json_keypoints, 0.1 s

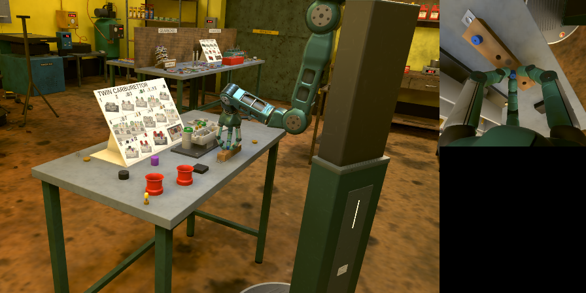R 386 111 48, 0 0 -100, -77 64 0, 16, tips 0 -14 153, 15 9 152, -14 8 152. Base. Camera -726 887 545, 78 -52 -35, -53 -85 7
{"arm": {"points": [386.1, 110.7, 167.7, 399.5, 99.3, 47.7, 372.2, 122.3, 47.8], "thumb": [0.0, -14.1, 152.6], "index": [15.4, 8.9, 152.2], "middle": [-14.4, 8.3, 152.4]}, "base": [0.0, 0.0, 0.000]}

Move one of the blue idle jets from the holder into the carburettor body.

{"arm": {"points": [386.0, 110.5, 168.0, 396.2, 101.9, 47.9, 375.3, 119.5, 48.0], "thumb": [0.0, -9.1, 152.6], "index": [11.4, 6.9, 152.2], "middle": [-10.4, 6.3, 152.4]}, "base": [-0.2, 0.0, 0.000]}
